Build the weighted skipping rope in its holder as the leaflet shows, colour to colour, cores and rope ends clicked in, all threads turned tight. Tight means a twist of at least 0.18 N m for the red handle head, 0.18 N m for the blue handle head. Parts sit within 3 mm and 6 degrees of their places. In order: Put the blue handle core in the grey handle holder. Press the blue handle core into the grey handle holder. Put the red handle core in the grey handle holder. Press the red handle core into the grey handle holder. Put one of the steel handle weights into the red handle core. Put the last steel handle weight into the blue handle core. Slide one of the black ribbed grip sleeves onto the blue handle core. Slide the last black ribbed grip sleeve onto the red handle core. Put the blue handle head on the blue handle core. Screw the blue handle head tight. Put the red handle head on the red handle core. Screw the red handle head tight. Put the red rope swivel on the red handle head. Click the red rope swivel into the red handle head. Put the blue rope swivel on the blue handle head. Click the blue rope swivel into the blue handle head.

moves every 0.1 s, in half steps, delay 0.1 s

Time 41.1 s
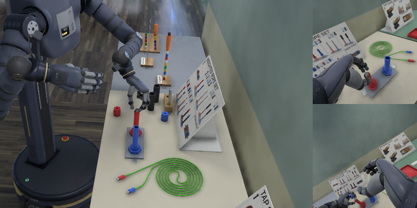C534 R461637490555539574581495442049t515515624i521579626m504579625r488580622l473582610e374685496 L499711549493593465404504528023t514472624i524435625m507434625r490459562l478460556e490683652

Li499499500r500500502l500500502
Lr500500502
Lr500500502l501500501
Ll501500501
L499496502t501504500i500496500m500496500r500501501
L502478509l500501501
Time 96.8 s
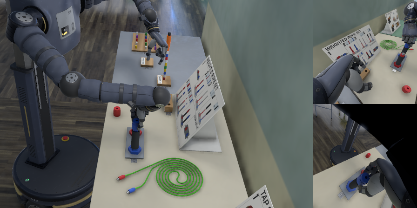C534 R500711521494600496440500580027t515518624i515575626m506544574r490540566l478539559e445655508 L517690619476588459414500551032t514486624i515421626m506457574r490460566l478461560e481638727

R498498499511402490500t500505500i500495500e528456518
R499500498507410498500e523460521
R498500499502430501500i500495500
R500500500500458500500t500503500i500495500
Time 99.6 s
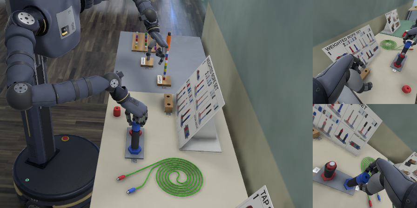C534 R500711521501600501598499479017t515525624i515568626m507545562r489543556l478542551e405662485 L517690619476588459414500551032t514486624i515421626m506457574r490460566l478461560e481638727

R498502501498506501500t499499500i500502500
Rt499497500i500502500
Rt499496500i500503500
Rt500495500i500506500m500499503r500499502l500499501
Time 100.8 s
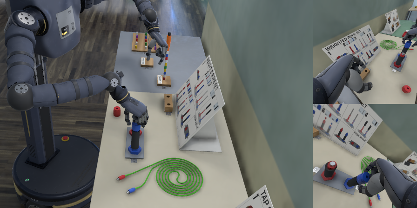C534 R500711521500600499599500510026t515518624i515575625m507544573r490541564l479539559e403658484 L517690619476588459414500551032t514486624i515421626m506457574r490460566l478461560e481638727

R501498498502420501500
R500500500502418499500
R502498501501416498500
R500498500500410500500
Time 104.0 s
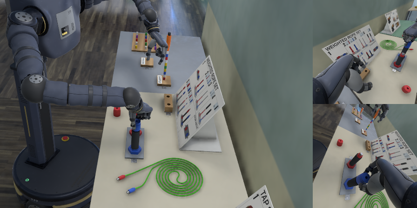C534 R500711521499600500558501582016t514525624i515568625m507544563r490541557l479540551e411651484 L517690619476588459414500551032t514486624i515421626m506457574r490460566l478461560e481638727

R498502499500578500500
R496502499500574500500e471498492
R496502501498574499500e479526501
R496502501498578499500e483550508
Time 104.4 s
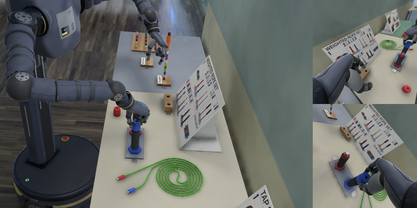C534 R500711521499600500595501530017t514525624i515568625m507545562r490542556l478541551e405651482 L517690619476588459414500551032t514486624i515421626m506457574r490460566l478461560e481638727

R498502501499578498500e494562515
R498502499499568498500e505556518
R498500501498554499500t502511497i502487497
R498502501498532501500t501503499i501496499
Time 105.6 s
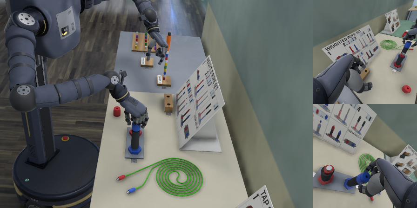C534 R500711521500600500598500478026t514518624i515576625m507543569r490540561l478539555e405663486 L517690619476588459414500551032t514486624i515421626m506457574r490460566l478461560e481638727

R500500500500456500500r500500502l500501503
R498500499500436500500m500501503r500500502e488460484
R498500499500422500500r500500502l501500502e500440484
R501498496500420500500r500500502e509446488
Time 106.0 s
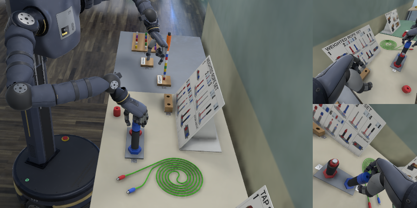C534 R500712521499600499599501514027t515518624i515576625m507544574r490540563l478540558e404655483 L517690619476588459414500551032t514486624i515421626m506457574r490460566l478461560e481638727

R501498498502422499500r500500502l501500501
R500498500502422499500r500500502l500500501
R500498500502416501500l500499501
R500500500500410500500
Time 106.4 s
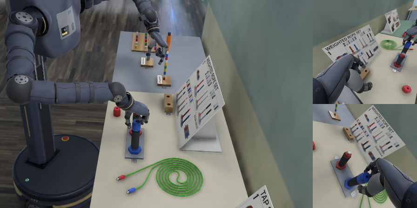C534 R500711521500600500575500566027t515518624i515576625m507544574r490540566l479540559e409653484 L517690619476588459414500551032t514486624i515421626m506457574r490460566l478461560e481638727

R502500501500404500500
R501500502500398500500
R501498502500394500500
R500500500500392500500e595490555
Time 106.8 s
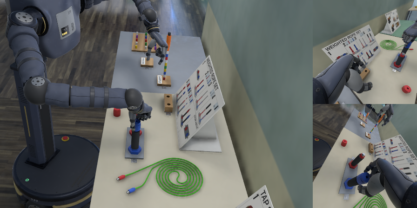C534 R500712521500600500514500599027t515518624i515576625m507544574r490540566l478539560e425656492 L517690619476588459414500551032t514486624i515421626m506457574r490460566l478461560e481638727

R500498500499392502500e597476561
R500498500498394501500
R500498500498394501500
R501500498498392501500i500499500e564482563
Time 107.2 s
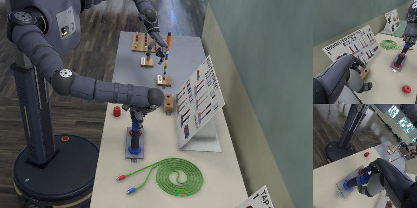C534 R500711521501600501441499580027t515518624i515576625m507544574r490540566l478539560e443653504 L517690619476588459414500551032t514486624i515421626m506457574r490460566l478461560e481638727

R501500498498398501500t500505500i500495500
R501498498496410499500e533468530
R499500498496432499500i500494500
R499498498498460501500t500503500i500494500
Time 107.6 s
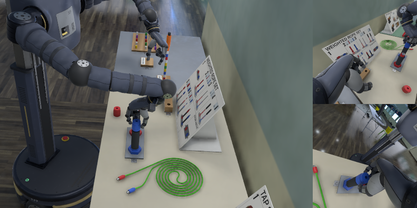C534 R500711521501600501403500523021t515522624i515572625m507544574r490540566l478539560e450647511 L517690619476588459414500551032t514486624i515421626m506457574r490460566l478461560e481638727

R498500499499484502500t500503500i500494500
R501500498500500500500t499498500i500497500
R501500498498522499500t499506499i501492498m499500499r500500499
R500502500498550499500t500513497i502486496m500500497r500500497l501500497
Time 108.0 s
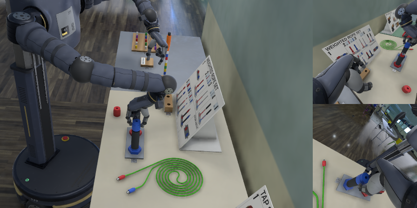C534 R500711521500600500401500514020t515521624i515568626m507544574r490540566l478539560e450648512 L517690619476588459414500551032t514486624i515421626m506457574r490460566l478461560e481638727

R500502500500576500500t502519496i503481494e480510480
R500500500501594498500m500500497r500500497
R501502498501604498500t503518496i503481494m500500497r500500497l501501497e449510445
R501502498500608500500m500500497
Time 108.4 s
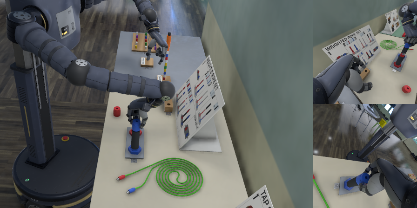C534 R500711521500600499425501566017t514523624i515567625m507544571r490540563l479539557e444650505 L517690619476588459414500551032t514486624i515421626m506457574r490460566l478461560e481638727

R501502498500608500500m500500497r500500497l500501498
R499502498501608498500m500500497r500501497l500500498
R499502498501610498500
R499502498501610498500m500500497r500501498l500501498
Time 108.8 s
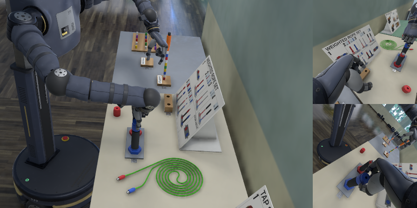C534 R500711521500600499495501600017t514524624i515567625m507544567r490541559l479540553e426653491 L517690619476588459414500551032t514486624i515421626m506457574r490460566l478461560e481638727

R497502497501606498500e409488453
R497502497501600498500
R497502497501592498500t504517496m500501498r500501498l500501499
R497502497500582500500
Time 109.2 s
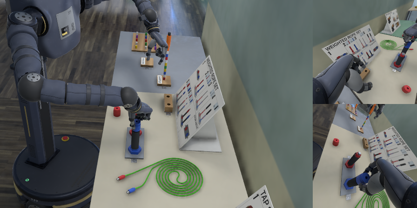C534 R500711521499600500565500576017t514524624i515567625m507544564r490541557l478541552e410650483 L517690619476588459414500551032t514486624i515421626m506457574r490460566l478461560e481638727

R496502499498574499500
R496504501498572499500e477498494
R496502501498574499500e481530501
R496502501500576500500e487556509
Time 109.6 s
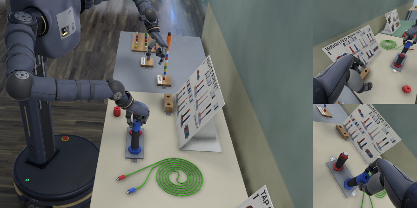C534 R500711521499600500595500531017t515524624i515567625m507545563r490542556l478542551e405650482 L517690619476588459414500551032t514486624i515421626m506457574r490460566l478461560e481638727

R496502501498572499500e498558514
R496502501498564499500
R496502501498546499500t501508498i501490498
R496502501498522499500t499500500i500499500
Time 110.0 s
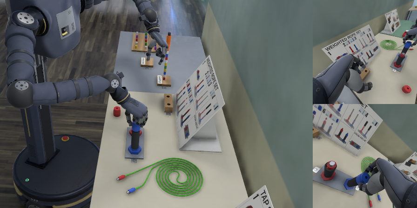C534 R500711521500600501598500482017t515524624i515567625m507545563r490542556l478542551e406659484 L517690619476588459414500551032t514486624i515421626m506457574r490460566l478461560e481638727

Rt500498500i500501500
Rt500497500i500502500
Rt500496500i500502500
Rt500495500i500505499m500499503r500499502l500499501
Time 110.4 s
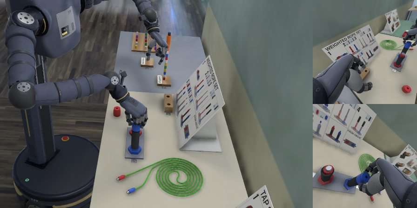C534 R500712521500600500597500477022t515521624i515572626m507545563r490542556l478542551e406659485 L517690619476588459414500551032t514486624i515421626m506457574r490460566l478461560e481638727

Rt500497500i500506499m500499507r500499506l500499503
Ri500504499m500498507r500499505l500499503
R500498500500490500500i500501500m500500506l501499505
R500498500500472500500m500500505r500500502l500500503
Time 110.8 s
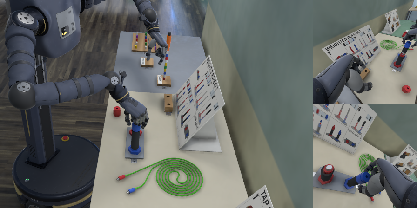C534 R500712521500600500597500478026t514518624i515577625m507543570r490541561l478540554e406659485 L517690619476588459414500551032t514486624i515421626m506457574r490460566l478461560e481638727

R500500500500452500500r500500502l500500503e488478491
R499502502499434502500r500500502e493456486
R500500500500424500500r500500502e504440486
R501498498502424501500r500500502l501500501
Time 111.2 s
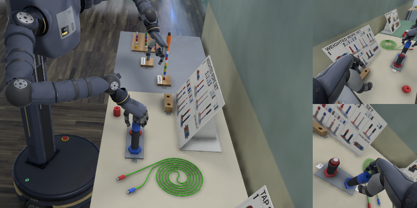C534 R500712521499600499599501516027t514518624i515576625m507543574r490541563l478540558e405651482 L517690619476588459414500551032t514486624i515421626m506457574r490460566l478461560e481638727

R501496496502426501500r500500502
R500498500502426499500
R500498500502420499500l500499501e534506511
R499500502500414500500
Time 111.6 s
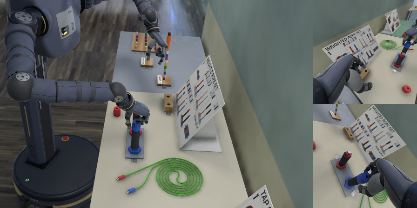C534 R500712521500600500576500565027t514518624i515576625m507543574r490541566l479540559e409650483 L517690619476588459414500551032t514486624i515421626m506457574r490460566l478461560e481638727

R502498501500406500500
R499500502502400501500e579510536
R500500500502396501500
R502500501500394500500
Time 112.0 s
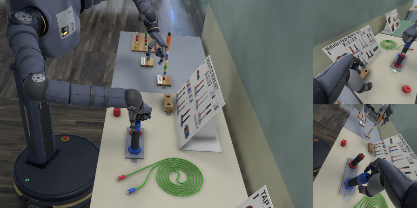C534 R500712521500600500516500599027t514518624i515576625m507543574r490541566l479539559e425652491 L517690619476588459414500551032t514486624i515421626m506457574r490460566l478461560e481638727

R502498501498392499500
R500498500498392499500e590484566
R500500500498392501500
R500500500498392501500
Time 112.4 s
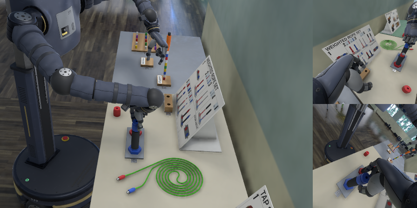C534 R500712521501600501442500581027t514518624i515576625m507543574r490541566l479539559e443651504 L517690619476588459414500551032t514486624i515421626m506457574r490460566l478461560e481638727

R498500499498398501500t500504500i500496500
R499498498498410501500e532484535
R501498498496430499500t500504500i500496500
R501500498498456499500t500504500i500496500e510484509
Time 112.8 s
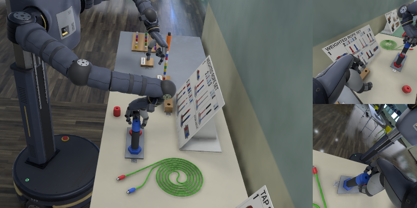C534 R500712521500600501403500525022t515521624i515573625m507543574r490541566l479539559e450648512 L517690619476588459414500551032t514486624i515421626m506457574r490460566l478461560e481638727

R501500498498480499500t500499500i500496500
R501500498498498501500i500496500e505488505
R498500499500520500500i500496500e502494499
R498500499500548500500t501505500
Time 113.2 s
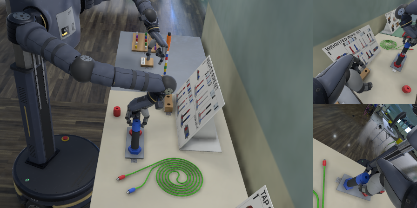C534 R500712521500600500401500514021t515521624i515569625m507543574r490541566l479539559e451646512 L517689619476588459414500551032t514486624i515421626m506457574r490460566l478461560e481638727

R500502500500574500500t501512498i501490498m500500498r500500498l500500498
R501502498500594500500t502518496i503485495m500500497r500500497l501500497
R499502498500604500500t502517496i503483495m500500497e451510445
R499500498500606500500t502518496i502482495m500500497r500500497l501501497
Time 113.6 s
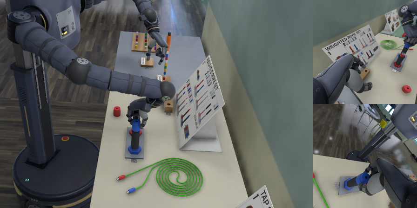C534 R500712521500600500424500565016t514524624i516567625m507543571r490541563l479539557e444649505 L517690619476588459414500551032t514486624i515421626m506457574r490460566l478461560e481638727

R498500499500608500500m500500497r500500497
R498500499501608498500t504518496m500500497l500500498
R499502498501608498500m500500497r500500497l500500498
R499502498501608498500
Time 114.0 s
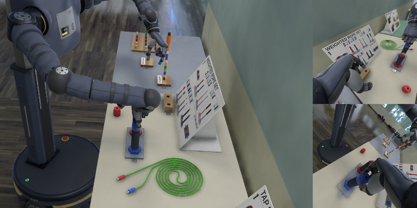C534 R500712521499600500503500600016t514524624i515568625m507544567r491540560l479540554e427651491 L517690619476588459414500551032t514486624i515421626m506457574r490460566l478461560e481638727

R498502499501606498500m500500497r499501497l500501498e409488453
R496502499501598498500
R496502499501590498500
R496502499498580499500m500501498r500501499l500501499
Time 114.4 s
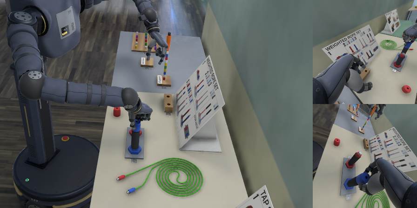C534 R500712521500600500569500573016t515525624i515568625m507544564r490541557l479541552e411648483 L517690619476588459414500551032t514486624i515421626m506457574r490460566l478461560e481638727

R496502499498572499500
R496502501498568499500
R496502501500568500500t502517496r500501499e484514498
R496502501500572500500e485540502
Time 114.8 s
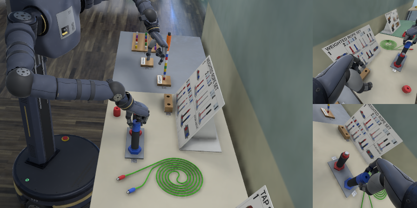C534 R500712521499600501596500529016t514525624i515568625m507545563r490542556l478542551e406646481 L517690619476588459414500551032t514486624i515421626m506457574r490460566l478461560e481638727

R496502501498572499500e494554509
R498502501496566499500
R498502499498554499500t502512497i502486496
R498502501498534499500t501504499i501495499
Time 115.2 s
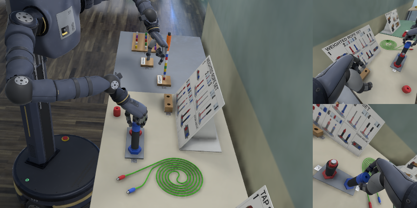C534 R500712521500600501599500486016t514525624i514568625m507545563r490543556l478542551e406654483 L517690619476588459414500551032t514486624i515421626m506457574r490460566l478461560e481638727

R498502501t500499500i500501500
Rt500498500i500502500
R498500499499500502500t500497500i500503500
R500500500t500496500i500503500
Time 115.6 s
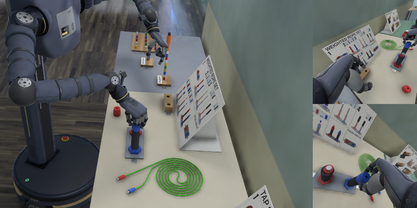C534 R500712521500600500597500476020t514523624i514572626m507545563r490543556l478542551e407655484 L517690619476588459414500551032t514486624i515421626m506457574r490460566l478461560e481638727

Rt500495500i500505500m500499505r500500503l501498502
Ri500503500m500498507r500499504l501497503
Rm499499508r500498507l500498505
R500500500500490500500t501499500m499500506r500499504
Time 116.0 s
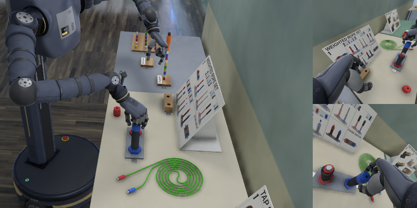C534 R500712521500600500597500476026t514519624i514576626m507543568r490542559l479539554e407655484 L517690619476588459414500551032t514486624i515421626m506457574r490460566l478461560e481638727

R500500500500470500500m500501504r500500503l500500502
R500500500500452500500r500500502l501500502e484476490
R498500499500438500500r500499503e489454487
R498498499500432500500m500500501r500500502l500500502e501446490
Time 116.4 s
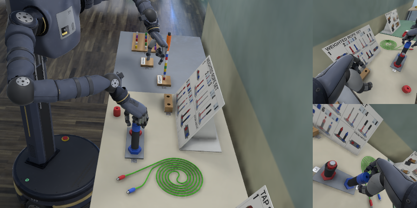C534 R500712521499600500600501508027t515518624i514576626m507544573r490541565l479539558e405650482 L517690619476588459414500551032t514486624i515421626m506457574r490460566l478461560e481638727

R501498498502430501500r500500502e509458496
R501498498502432501500r500500501l500500501
R501500498501432498500
R500500500501428498500
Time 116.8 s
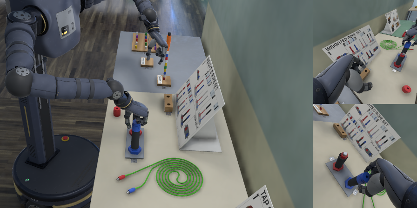C534 R500712521499600500587501549026t515518624i514576626m507543574r490540566l478539559e408645482 L517690619476588459414500551032t514486624i515421626m506457574r490460566l478461560e481637727

R499500502502418501500
R499498502502410501500
R501500502500404500500e573512530
R502500501500398500500
